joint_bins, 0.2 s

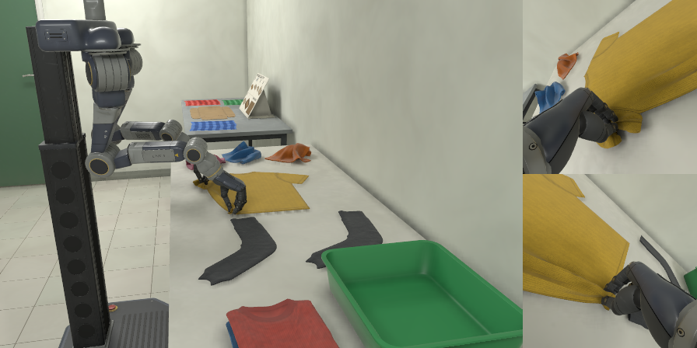R joints 67 -20 -55 104 -6 -57 -17, 422 -178 816, 0 0 -100, 100 0 0, 0, tips 15 36 125, 22 51 126, 5 52 125, -12 47 122, -28 49 109. L joints -23 -18 -11 111 -32 -70 54, 343 112 818, 0 0 -100, -96 -28 0, 0, tips 15 -36 124, 22 -49 125, 3 -49 124, -12 -47 122, -28 -84 110. Torso joints 648. Base. Camera 276 -1543 1377, 16 94 -31, 98 -18 -1

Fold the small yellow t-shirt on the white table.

130 131 123 130 126 121 132 0 128 128 128 128 128 128 128 128 128 128 128 128 128 128 128 129 133 131 136 138 119 109 0 128 128 128 128 128 128 128 129 128 128 128 128 128 128 128 128 128 128 128
